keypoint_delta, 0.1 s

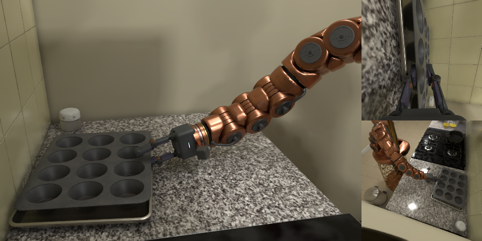R -93 394 746, -92 21 -34, -22 -98 -2, 23. Camera 438, 0 37 93, 100 1 0

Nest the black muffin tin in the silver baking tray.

R492481499523542503504537501
